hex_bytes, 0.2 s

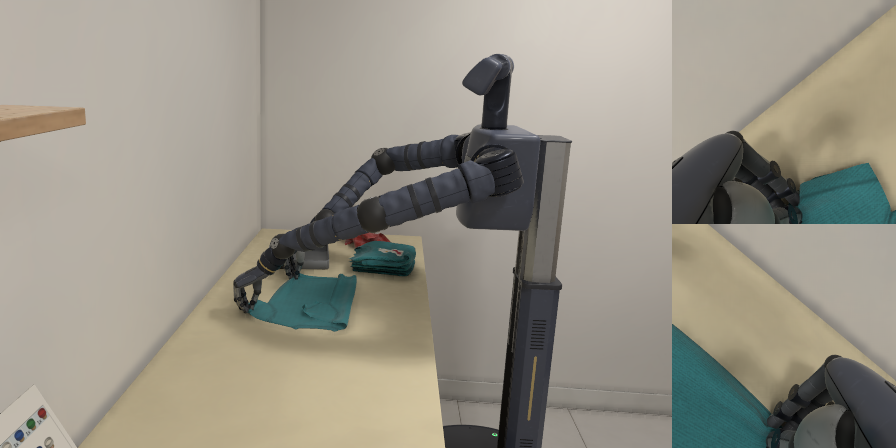R -127 709 2087, -1 100 0, -99 -1 11, 0, tips 14 38 126, 21 53 126, 3 52 127, -13 47 121, -27 49 109. L -240 710 1795, 0 100 0, 99 0 -11, 0, tips 15 -39 125, 23 -52 126, 4 -48 126, -12 -47 122, -28 -49 109. Base. Camera 726, 1 24 97, 100 -3 0

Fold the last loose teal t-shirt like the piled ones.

8047EE7CE7B78087FFFFF8068607BE7FC7D17E58027E87F180080080080080080080182A76A85B7F87F3FFF8077C67DE7FC81B7F38018157F8800800800800800800800800800
